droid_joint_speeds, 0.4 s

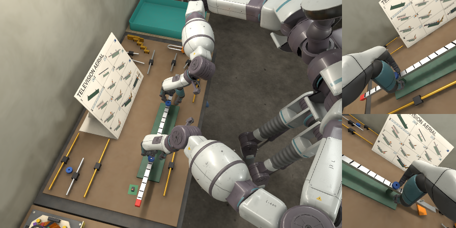R joints 99 48 -96 133 36 -96 107, 575 -131 104, 0 0 -100, 94 -35 0, 18, tips 21 32 153, 22 85 155, 8 55 92. L joints 111 55 -105 118 47 -51 59, 681 151 105, 0 0 -100, -93 36 0, 17, tips 21 -32 153, 23 -84 155, 9 -54 92. Torso joints 468. Base. Camera 730 688 1119, -11 -59 -80, -99 13 5

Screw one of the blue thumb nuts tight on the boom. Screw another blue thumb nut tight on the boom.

[0.01, -0.07, 0.02, -0.13, 0.03, 0.04, -0.05, 0.86, 0.000, 0.000, 0.000, 0.000, 0.003, 0.000, 0.000, 0.000, 0.000, 0.01, -0.03, 0.00, -0.13, 0.09, 0.08, -0.11, 0.96, 0.000, 0.000, 0.000, 0.002, -0.001, -0.002, 0.000, 0.000, 0.000, 0.002, -0.001, 0.000, 0.000]
